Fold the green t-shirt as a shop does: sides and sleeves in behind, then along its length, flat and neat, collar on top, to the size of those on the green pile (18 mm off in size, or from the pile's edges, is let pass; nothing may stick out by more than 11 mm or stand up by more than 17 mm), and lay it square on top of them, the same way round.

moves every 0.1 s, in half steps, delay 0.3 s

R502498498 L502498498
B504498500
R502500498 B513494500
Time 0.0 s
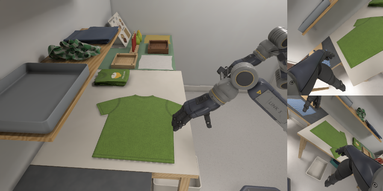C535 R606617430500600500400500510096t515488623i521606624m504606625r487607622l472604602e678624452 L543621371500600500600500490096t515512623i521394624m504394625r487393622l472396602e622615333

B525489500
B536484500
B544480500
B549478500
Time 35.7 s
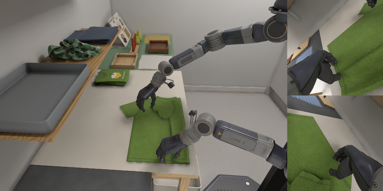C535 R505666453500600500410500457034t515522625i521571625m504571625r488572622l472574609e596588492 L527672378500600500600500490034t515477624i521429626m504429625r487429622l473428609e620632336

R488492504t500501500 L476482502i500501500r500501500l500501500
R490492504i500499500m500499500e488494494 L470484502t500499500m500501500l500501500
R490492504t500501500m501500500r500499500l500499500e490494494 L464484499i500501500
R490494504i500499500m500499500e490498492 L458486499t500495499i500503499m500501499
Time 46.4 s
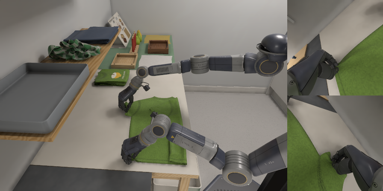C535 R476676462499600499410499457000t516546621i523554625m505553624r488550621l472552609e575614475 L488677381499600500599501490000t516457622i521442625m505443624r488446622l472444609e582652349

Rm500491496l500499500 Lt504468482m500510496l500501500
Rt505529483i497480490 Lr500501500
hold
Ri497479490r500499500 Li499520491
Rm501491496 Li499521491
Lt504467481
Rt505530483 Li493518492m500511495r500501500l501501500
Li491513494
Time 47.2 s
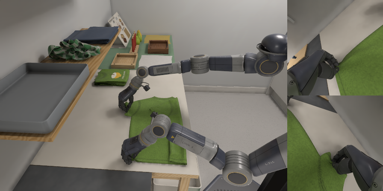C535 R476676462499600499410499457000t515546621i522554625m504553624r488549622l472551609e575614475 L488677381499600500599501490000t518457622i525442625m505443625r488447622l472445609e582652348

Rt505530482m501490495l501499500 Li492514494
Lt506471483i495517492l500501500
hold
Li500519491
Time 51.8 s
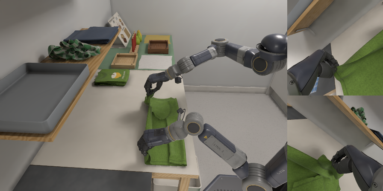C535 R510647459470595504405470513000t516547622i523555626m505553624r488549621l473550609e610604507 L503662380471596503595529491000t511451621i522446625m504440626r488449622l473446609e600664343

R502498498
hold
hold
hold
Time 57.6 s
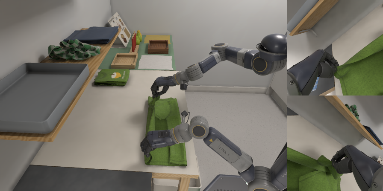C535 R518651458466593510410464525000t516547621i523555626m505553624r488549621l473550609e612611507 L506663379465594503593535492000t511451621i522446625m504440626r488449622l473446609e605666341

R520516494502514506500 L508506496502500506500
R518516494502512506500 L506506496500500506500
R516516496502510504500 L506506496500500506500
R516518496504508504500e494514492 L506508496500498504500
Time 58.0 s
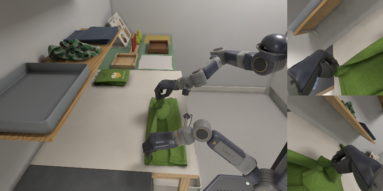C535 R522654458464592515415461534000t516548621i523555626m505553624r488549621l473550609e611617505 L507665379461592504592540492000t511451621i522446625m504440626r488449622l473446609e610667340

R516520496504508504500e494514492 L506508496500498504500
R514522496502510504500e494518490 L506508498500500506500
R514522496502510504500r500499500 L506508498502500506500
R514522496502508504500 L506510496502500504500
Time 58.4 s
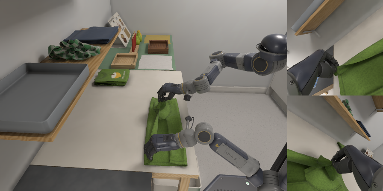C535 R525658457461590519419457539000t516548621i523555626m505553625r488549621l473550609e611621503 L508667378457590503590543493000t511451621i522446625m504440626r488449622l473446609e613668338

R512522496502508504500 L504510496500498504500
R512524498504508504500 L504510496500498504500m501515493
R510524496504508504500 L504510498500500504500
R510522496502508504500 L504508498500500506500
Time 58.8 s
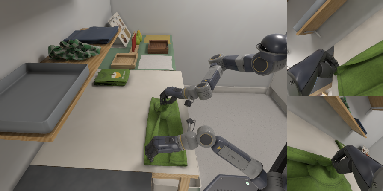C535 R528663457460589523423454544000t516548621i523555626m505553625r488548622l473550609e610625501 L509669378454589504588546493000t511451621i522446625m504440626r488449622l473446609e616669337

R508520496502508502500t504528483 L504508498
R506516498502506502500 L502506498
R504510498 L500504496502498502500
hold
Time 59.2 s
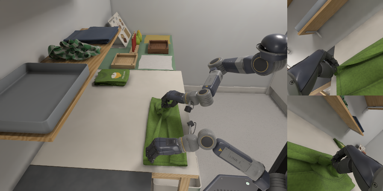C535 R530669457459587527427451548000t516548621i523555626m505554625r488548621l473550609e610630498 L509671378451587503587549494000t511451621i522446625m504440626r488449622l473446609e619669336

L502500498500500502500
hold
hold
hold
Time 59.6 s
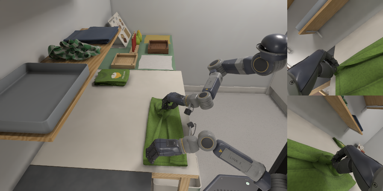C535 R530671457459587529428450549000t516548621i523555626m505554625r488548621l473550609e610632497 L509672377450587504586550495000t511451621i522446625m504440626r488449622l473446609e620669336

L502498500
R500498500
R500498502
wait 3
R500494498 L500498498500500498500
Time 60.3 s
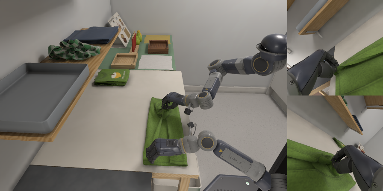C535 R530670457459587529428450549000t516548621i523555626m505554625r488548621l473550609e610632497 L509672378450586503586550494000t511451621i522446625m504440626r488449622l473446609e620669335

R498488498498498500500e496488506 L500496498
R496482500498494498500 L500494498500500498500
R492476502498492496500 L500492498500500496500
R490472500498490496500 L498492500500500494500
R488468500498490496500 L496490500500500494500
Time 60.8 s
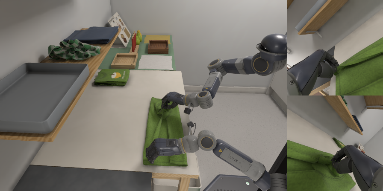C535 R530669457459587528428450549000t516548621i523555626m505554625r488548621l473550609e609631497 L509671378451587503587549494000t511451621i522446625m504440626r488449622l473446609e620669336

R486468500496490494500 L496492500500500494500
R486470500496490494500 L496490500500500494500
R484472500498490496500 L496492500498500494500
R484472500498488496500e498470512 L494492498498500494500
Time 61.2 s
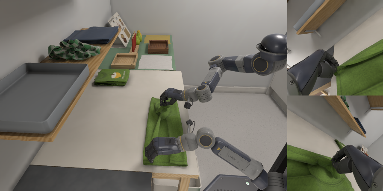C535 R527664457460589524423453544000t516548621i523555626m505554625r488548621l473550609e610627500 L509670378454589503589546494000t511451621i522446625m504440626r488449622l473446609e617669337

R482474500496488494500 L494492500500500494500
R482476502496490494500 L494492500500500494500
R482478502498490496500 L494492500500500492500
R480480500498488496500 L494492500500500492500
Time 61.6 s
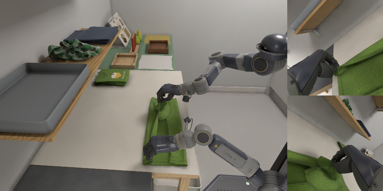C535 R524658457462591518418458539000t516548621i523555626m505554625r488548621l473550609e610621503 L507669378458591503591542494000t511451621i522446625m504440626r488449622l473446609e613668338

R478480500498486494500 L492492498500500494500
R478480502498484492500 L492494498500500494500
R476480500498484492500 L490494500500500492500
R474480502498484494500e492468504 L488492500500500492500
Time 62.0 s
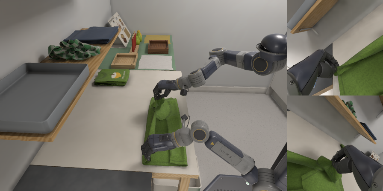C535 R519654457465593513413462533000t516548621i523555626m505554625r488548621l473550609e609616504 L506667378463593502593537494000t511451621i522446625m504440626r488449622l473446609e608667340

R472482500498484494500e488464502 L488492500500500492500
R472482500498484492500 L488494500498500492500
R472482500498484492500 L488494500498500494500
R470484502500486494500 L488494500500500494500
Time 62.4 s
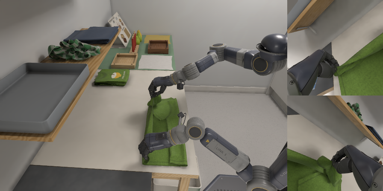C535 R514650458469595508408468523000t515549621i523555626m505554625r488548621l473550609e608610506 L504666379469595502595531494000t511451621i522446625m504440626r488449622l473446609e603665342

R470488502500484494500 L488494500500500492500
R472492502498484492500 L488496500500500492500
R472494502498486492500 L490498498500500494500
R474494500500486494500 L490498498500500494500
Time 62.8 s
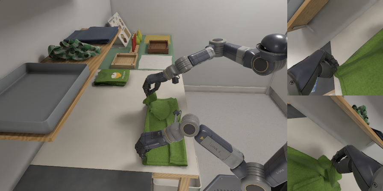C535 R507647458474597504404474512000t515549621i523555626m505555626r488548621l473550609e605603505 L501665379474597502596526494000t511451621i522445625m504440626r488449622l473446609e598663344

R474498500500486496500 L490498500500500494500
R476502498500486496500e480490490 L492498500500500494500
R476506500500486496500 L492500498500500496500
R476506500500486496500 L492500498500500496500
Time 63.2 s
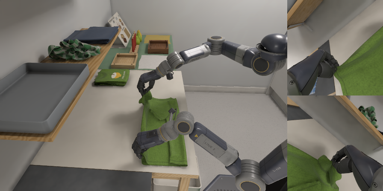C535 R501646459480598500402480501000t515549621i523555626m505555626r488548621l473550609e602599504 L498665379479598501598521493000t511451621i522445625m504440626r488449622l473446609e594661345

R476510500500486496500 L492502500500500496500
R476514500502486496500 L492502500500500494500
R476518500502486496500 L492502500
R476520498502486496500 L494504498500500496500
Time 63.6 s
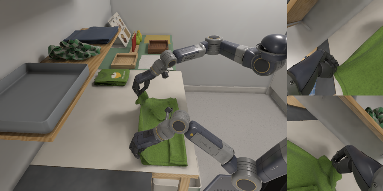C535 R495647459483599498402483491000t515549621i523555626m505555626r488548621l473550609e598598502 L496665379483599501598517493000t511451621i522445625m504440626r488449622l473446609e590659346

R478522500502488496500 L494504498500500496500
R480524500500488496500 L494504500498500494500
R480524500500488496500 L494504500
R482522500502488496500 L496504500500500496500
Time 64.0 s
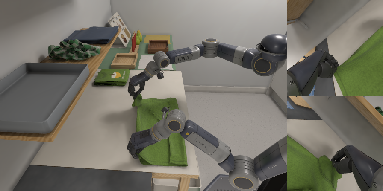C535 R489652459487599498403487479000t515549621i523555626m505555626r488548621l473550609e592602497 L494666380488599501599513493000t511451621i522445625m505440626r488449622l473446609e587657347

R488518498502492498500 L498504498
R494510498500494498500 L498502498
R498504498
hold
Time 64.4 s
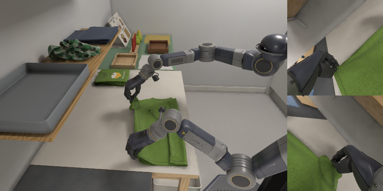C535 R485657459491600497405490471000t515549621i523555626m505555626r488548621l473550609e588606494 L493667380491600500599509493000t511451621i522445625m505440626r488449622l473446609e586656348

hold
hold
hold
hold
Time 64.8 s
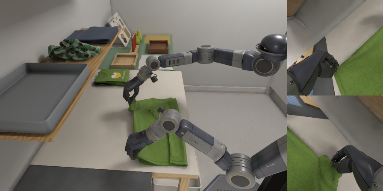C535 R483658459492600497405491469000t515549621i523555626m505555626r488548621l473550609e587607492 L492668380491600501599509493000t511451621i522445625m505440626r488449622l473446609e585656348

R506494498500502502500e500494502
R508492498500504502500e506490506 L504498498
R512490500500506502500 L508498496500500502500
R516486498500508502500 L508496496500500504500
R520484498500510504500 L508496498
R522484498500512504500 L510494498500500504500
